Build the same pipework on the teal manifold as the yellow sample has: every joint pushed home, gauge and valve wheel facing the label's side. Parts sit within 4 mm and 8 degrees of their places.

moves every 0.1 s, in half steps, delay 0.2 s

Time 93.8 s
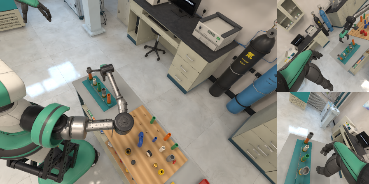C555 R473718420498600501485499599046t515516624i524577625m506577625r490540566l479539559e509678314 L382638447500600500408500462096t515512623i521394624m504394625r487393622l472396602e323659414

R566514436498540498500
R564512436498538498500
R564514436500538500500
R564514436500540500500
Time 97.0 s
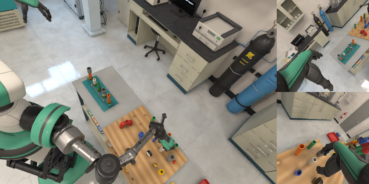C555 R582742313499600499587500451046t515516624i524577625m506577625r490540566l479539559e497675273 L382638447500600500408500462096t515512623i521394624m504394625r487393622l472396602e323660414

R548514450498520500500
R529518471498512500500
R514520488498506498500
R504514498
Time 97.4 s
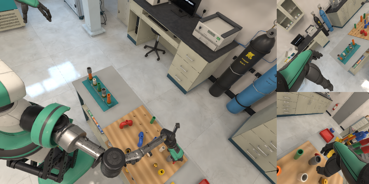C555 R594745302499600499577500437046t515516624i524577625m506577625r490540566l479539559e501677280 L382638447500600500408500462096t515512623i521394624m504394625r487393622l472396602e323659414

hold
hold
hold
hold
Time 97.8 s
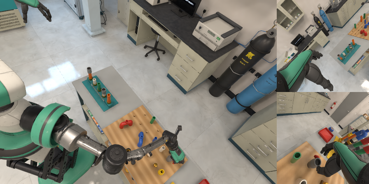C555 R595748301500600498577499436046t515516624i524577625m506577625r490540566l479539559e502677281 L382638447500600500408500462096t515512623i521394624m504394625r487393622l472396602e323659414

hold
R498502502
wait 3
R498508498502500500500
R496520498t500503500i500497500m500497500
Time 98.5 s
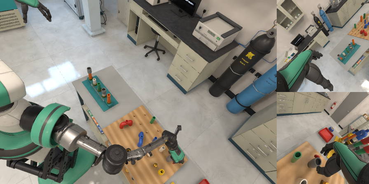C555 R595748301500600498577499436046t515516624i524577625m506577625r490540566l479539559e502677281 L382638447500600500408500462096t515512623i521394624m504394625r487393622l472396602e323659414

R496530496t500505500i500495500m500495500
R498532500502500500500i500495500
R500528500t500504500i500495500m500495500
R500522500t500504500i500495500m500495500
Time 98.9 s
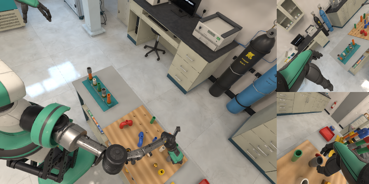C555 R594754301500600500576500436037t515521624i524572625m506572625r490540566l479539559e502677281 L382638447500600500408500462096t515512623i521394624m504394625r487393622l472396602e323659414

R500514498t500504500i500495500m500495500
Rt500504500i500495500m500495500
R498502500t500499500i500497500m500495500
Rt500503499m500499499
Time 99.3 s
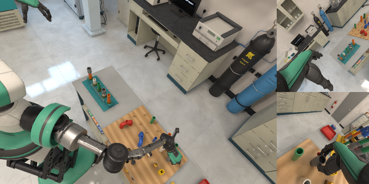C555 R594757301500600500576500436029t515523625i524567626m506567626r490540566l479539559e502678282 L382638447500600500408500462096t515512623i521394624m504394625r487393622l472396602e323659414

Rt501509498i499497499m500498499r500500498l500500498
Rt501514497i499495498m500497498r500500497
Rl501500497
R500490500t501512497i499493498m500495498r500500497
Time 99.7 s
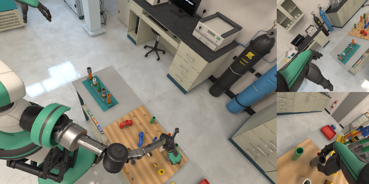C555 R594757301500600500576500436028t515524624i524567625m506567625r490540564l479539558e502678282 L382638447500600500408500462096t515512623i521394624m504394625r487393622l472396602e323659414

R500476500r500500497l501500498
R498454500t501512498r500500497l500500498
R494434504500498500500r500500497l500500498
R488416512500492500500
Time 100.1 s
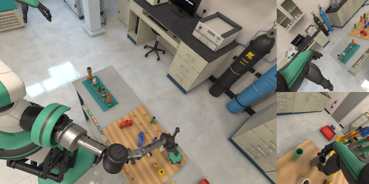C555 R594752301500600500576500436027t515525624i524567625m506567625r491540561l479539555e502677281 L383638447500600500408500462096t515512623i521394624m504394625r487393622l472396602e323659414

R481402523500486500500r500501497l500501498
R471408535500478500500e477492463
R460428549500470500500
R454454559500462500500r499501499l500501498
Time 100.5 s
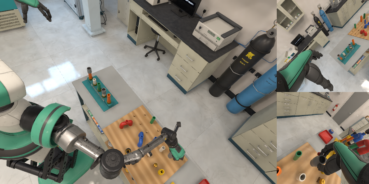C555 R590734305500600500582500443027t515525624i524567625m506567625r491541558l479540553e498674274 L382638447500600500408500462096t515512623i521394624m504394625r487393622l472396602e323659414

R452472562500460500500
R454484559500458500500
R454490557500458500500r500501499
R454494553500460502500
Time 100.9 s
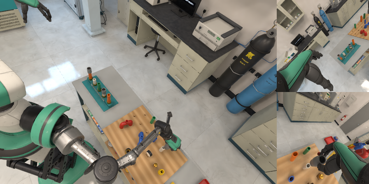C555 R580727319501600499595499470027t515525624i524567625m506567625r490542557l478541551e493673268 L382638447500600500408500462096t515512623i521394624m504394625r487393622l472396602e323659414

R456494551500460502500
R458494551502460500500
R458494551502460500500e490508488
R457494547500460500500
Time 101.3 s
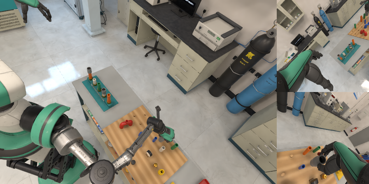C555 R572726328501600499600499495027t515525624i524567625m506567625r490542556l478541551e491672265 L382638447500600500408500462096t515512623i521394624m504394625r487393622l472396602e323659414

R459496547500460500500
R459494547502460500500
R459494545502460502500
R459494543500460502500
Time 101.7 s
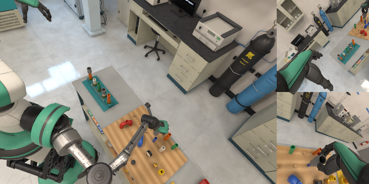C555 R564725338501600500597499523027t515525624i524567625m506567625r490542556l478541551e489673263 L382638447500600500408500462096t515512623i521394624m504394625r487393622l472396602e323659414

R461496543500460500500
R461496543500460500500
R459496543502460500500
R461496543502460500500e504508504
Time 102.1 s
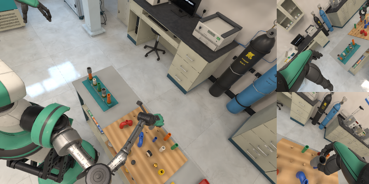C555 R556725347501600500587500549027t515525624i524567625m506567625r490542556l478541551e489673262 L382638447500600500408500462096t515512623i521394624m504394625r487393622l472396602e323659414

R461496541500460500500e506510506
R461496541500460500500e508510508
R461496541500460500500
R461496541500460502500
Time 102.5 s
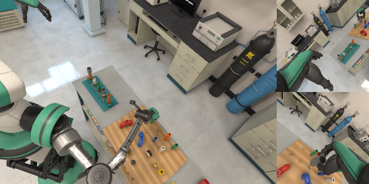C555 R548724355501600500570499572027t515525624i524567625m506567625r490542556l478541551e490675263 L382638447500600500408500462096t515512623i521394624m504394625r487393622l472396602e323659414

R461496539500460502500
R461496539502460500500
R461496539502460500500
R461498539500460500500
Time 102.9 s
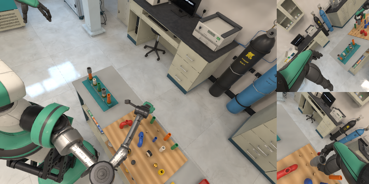C555 R540723364501600500547500588027t515525624i524567625m506567625r490542556l478541551e492676266 L382638447500600500408500462096t515512623i521394624m504394625r487393622l472396602e323659414

R463496537500460500500
R461496537500460502500
R461496537500460502500
R461496539500460500500
